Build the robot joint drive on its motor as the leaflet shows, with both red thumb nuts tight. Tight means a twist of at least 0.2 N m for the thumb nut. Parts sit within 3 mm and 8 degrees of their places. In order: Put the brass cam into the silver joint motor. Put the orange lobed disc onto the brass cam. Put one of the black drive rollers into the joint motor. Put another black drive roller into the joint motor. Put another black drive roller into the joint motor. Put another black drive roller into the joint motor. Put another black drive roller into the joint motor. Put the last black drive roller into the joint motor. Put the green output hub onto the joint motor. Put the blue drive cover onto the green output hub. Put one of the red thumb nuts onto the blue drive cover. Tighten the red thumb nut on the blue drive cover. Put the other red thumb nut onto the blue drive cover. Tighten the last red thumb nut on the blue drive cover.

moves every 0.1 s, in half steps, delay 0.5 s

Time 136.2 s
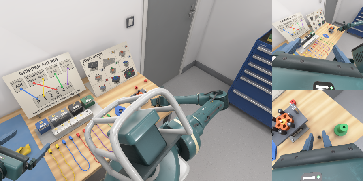C545 R541742463488576564598500518030e608666398 L418634326516543589594521473110e391677247

R502524499
R503526500
R500522500
R499514498
hold
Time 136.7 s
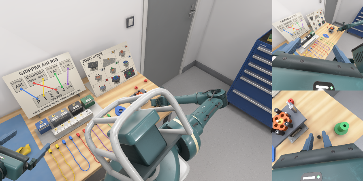C545 R541743463489576564599500517030e607665400 L418634326516543589594521473110e391677247

hold
R500500500499500498470
hold
R501500502500500500500
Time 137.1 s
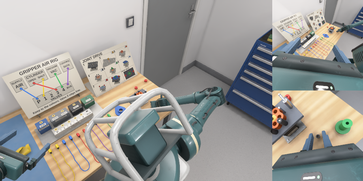C545 R541748463489576564599500517030e604663403 L418634326516543589594521473110e391677247

hold
hold
hold
hold
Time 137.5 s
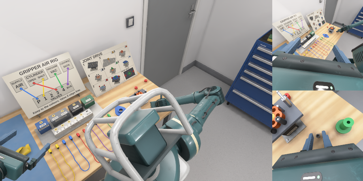C545 R541749463489576564599500517029e603663404 L418634326516543589594521473110e391677247

hold
R494480502500502500500
R488456508500506500500e511504491
R478436517500514500500e498502501 Le500500500
R464424526500520500500e479496518 Le502500499
R455424531500524500500
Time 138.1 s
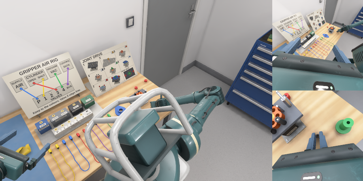C545 R541749463489576564599500517013e603663404 L418634326516543589594521473110e391677247

R454430535502528499500
R447444540502530499500
R443464541502532499500
R449484536502530499500
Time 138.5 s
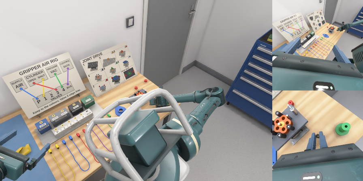C545 R539740465492576564599500512013e604664403 L418634326516543589594521473110e391677247

R458498528500524500500
R476508515501514502500
R494514505
hold
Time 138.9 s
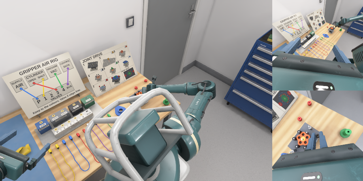C545 R530726471504576565600500494013e592660412 L418634326516543589594521473110e391677246

R500502500
hold
hold
hold
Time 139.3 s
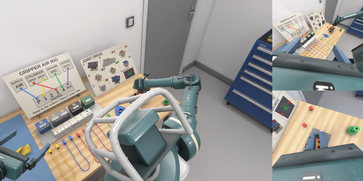C545 R520724478517577562597500474013e577658419 L418634326516543589594521473110e391677246

R500508500
R499518498
R499522498
R500520500
R500522500e491498502
R500520500e490500504
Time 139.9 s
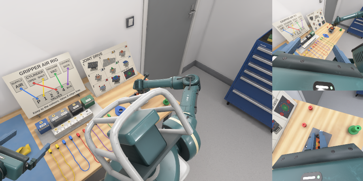C545 R520726478517576562596500473013e577658420 L418634326516543589594521473110e391677246

R500512500
hold
hold
hold
